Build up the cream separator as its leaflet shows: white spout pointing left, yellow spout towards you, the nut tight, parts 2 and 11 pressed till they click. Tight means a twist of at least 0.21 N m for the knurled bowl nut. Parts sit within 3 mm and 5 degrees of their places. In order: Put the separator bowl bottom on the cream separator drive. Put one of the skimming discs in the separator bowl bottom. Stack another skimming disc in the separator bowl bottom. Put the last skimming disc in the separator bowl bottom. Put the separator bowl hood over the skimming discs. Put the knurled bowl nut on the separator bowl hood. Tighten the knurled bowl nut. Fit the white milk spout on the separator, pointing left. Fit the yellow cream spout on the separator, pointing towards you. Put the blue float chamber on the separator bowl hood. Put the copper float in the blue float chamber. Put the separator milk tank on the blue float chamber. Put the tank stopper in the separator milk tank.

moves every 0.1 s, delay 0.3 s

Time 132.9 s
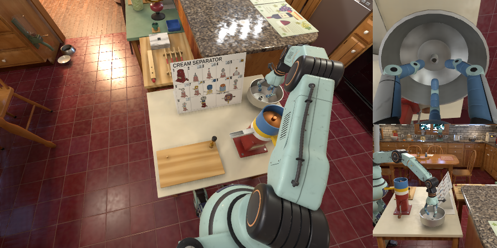C562 R615677403501600503592500461046t500469646i527515646m473516646e583577329

R500514500t500504500i497498500m504498500
R500508500t500504500i497498500m504498500
Rt500504500i497498500m504498500
Rt500504500i497499500m504498500
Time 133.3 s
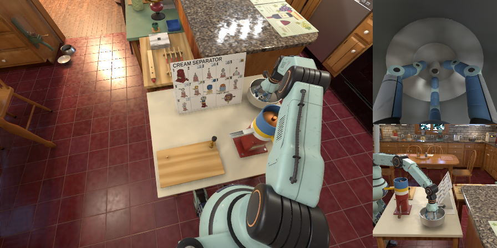C562 R615690403501600503592500461037t500473646i524513646m477513646e583587331

Rt500504500i497499500m504497500
Rt500504500i497498500m504497500
Rt500504500i501501500m504497500
Rt500504501m504498500
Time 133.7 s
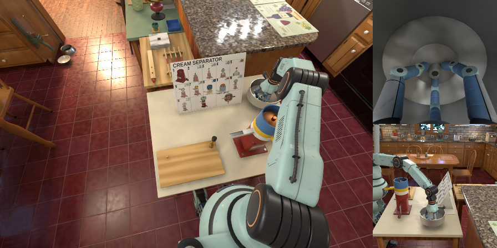C562 R615691403501600503592500461028t500478646i520512646m482511646e583588331

Rt500504501m500500499
Rt500507497i490494496m511494494
Rt500512493i482489492m518489489
Rt500513492i482489491m520489489
R501500500t500515491i481490490m522487486
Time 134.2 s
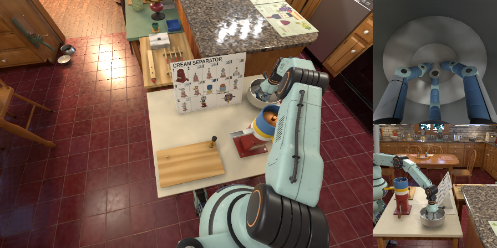C562 R615691403501600503592500461024t500483647i520512646m484509647e583588331

Rt500518489i479489487m525486483
R500498500
R500490500t500518490
R501480500t500519489i477488486m526486482
R501467501t500521487i474487482m529484478
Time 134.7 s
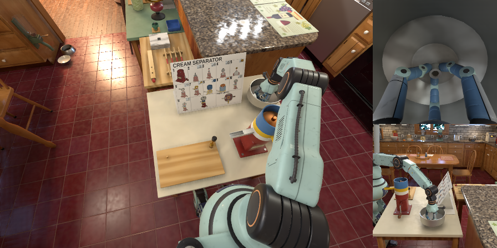C562 R615691403501600503592500461017t500484645i516508645m486507646e584588331

R500458500t500524485i471485479m531482475
R500451500t500525484i469484477m533481473
R500447500
R499446500
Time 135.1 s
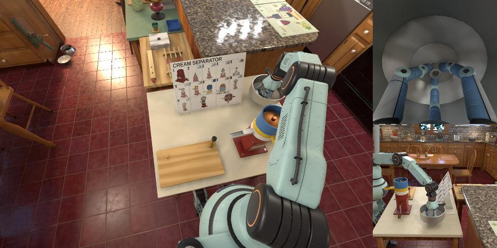C562 R615682403501600503592500461017t500485645i516508645m486508646e583583330

R499446499
R499446496
R497447493
R494449487
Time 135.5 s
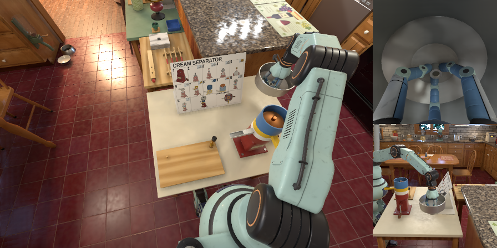C562 R615659403501600504592500461016t500485645i515508645m486507646e581568327

R491451480
R488457472
R485462466
R484469461
